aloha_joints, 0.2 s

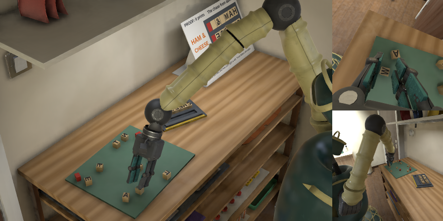R joints 150 2 39 110 9 -29 117, 608 196 69, 2 50 -87, 100 -5 0, 30. Torso joints 367. Base. Camera -11 1078 1150, 41 -69 -60, -86 -51 0
[2.623, 0.039, 0.689, 1.928, 0.158, -0.512, 2.048, 0.27, 0.367, 0.000, 0.000, 0.000]

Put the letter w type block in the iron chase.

[2.608, 0.035, 0.686, 1.935, 0.158, -0.491, 2.039, 0.27, 0.367, 0.000, 0.000, 0.000]
